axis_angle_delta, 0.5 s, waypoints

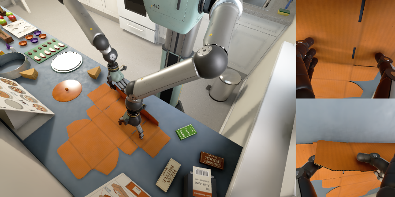R 422 -99 904, 14 24 -96, -12 97 22, 42, tips 0 -32 129, 23 101 131, 0 27 129, -23 102 130. L 559 114 880, 11 -3 -99, 12 99 -2, 120, tips 0 70 145, 23 -68 146, 0 -68 147, -23 -67 147. Base. Camera 818 382 1672, -48 -32 -81, -59 81 3

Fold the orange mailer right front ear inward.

right position: 3.5 -0.5 -1.3; rotation: -0.03 0.93 -0.36 9.8; gripper: 4.8; thumb: 0.0 0.0 0.1; index: 0.0 0.2 -0.1; middle: 0.0 0.4 0.2; ring: 0.0 0.2 -0.2
left position: -0.2 0.0 -1.5; rotation: 0.90 -0.43 0.11 2.2; gripper: 10.5; thumb: 0.0 -0.4 0.2; index: 0.0 0.4 0.2; middle: 0.0 0.1 0.0; ring: 0.0 0.0 0.0
base: 0.0 0.0 0.0
